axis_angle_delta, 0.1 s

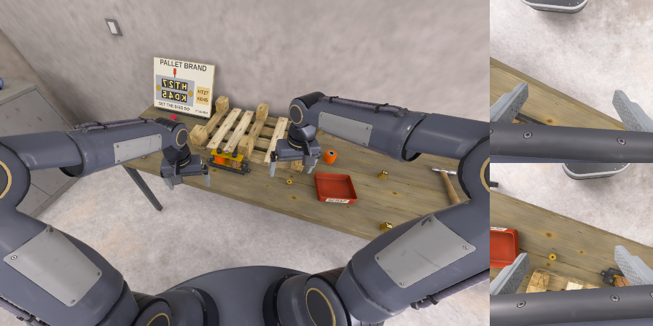R 400 -193 1054, 0 0 -100, 0 100 0, 110. L 421 138 996, 0 0 -100, 0 100 0, 110. Base. Camera 46 -10 1522, 65 -7 -76, -10 -99 0

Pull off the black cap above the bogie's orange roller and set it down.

right position: 0.1 0.0 -0.1; rotation: -0.71 0.67 -0.23 0.1
left position: 0.1 0.0 -0.1; rotation: -0.72 0.69 0.07 0.1
base: 1.9 1.6 -1.6
